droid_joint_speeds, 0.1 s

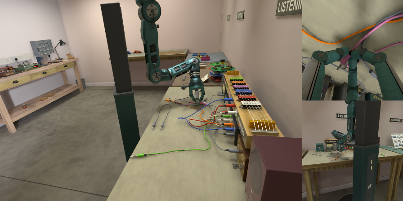R joints -7 -6 110 -42 -114 -75, 335 -44 43, 9 -3 -100, 34 94 0, 6, tips 0 -17 153, 5 3 149, -9 5 150. Torso joints 811. Base. Camera -88 -1029 505, 11 92 -38, 98 -16 -10

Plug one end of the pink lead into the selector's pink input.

[0.36, -0.05, 0.74, -0.17, 0.01, -0.84, 1.00, 0.000, 0.016, -0.017, -0.024, -0.014, -0.018, 0.025, -0.015, -0.019, 0.000, 0.000, 0.000, 0.00]
